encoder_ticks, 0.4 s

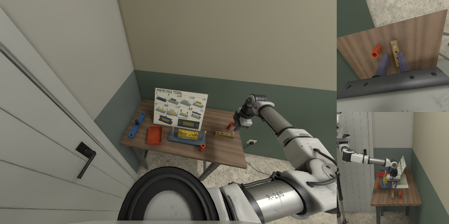R joints 86 91 -101 83 -87 79 97, 649 -417 108, 1 1 -100, -98 19 0, 26. Torso joints 604. Base. Head 0 49. Camera 248 0 707, 66 0 -75, 0 -100 0
3031,3085,895,2987,1057,2943,3147,26,604,0,0,2048,2049,2603

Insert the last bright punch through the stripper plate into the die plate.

3030,3063,876,2973,1039,2921,3138,26,604,0,0,2048,2049,2603
